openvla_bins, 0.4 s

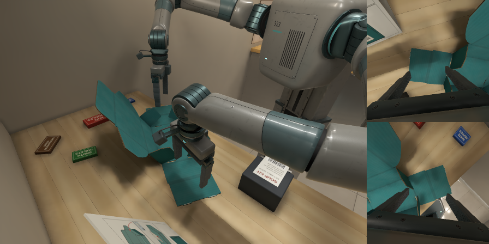R -103 -117 887, -2 82 57, 18 -56 81, 124. L 21 145 577, 0 71 70, -61 -56 57, 115. Base. Camera 1405, 2 -82 -57

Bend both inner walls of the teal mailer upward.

123 132 150 128 81 97 246 136 131 126 106 161 163 250 128 128 128
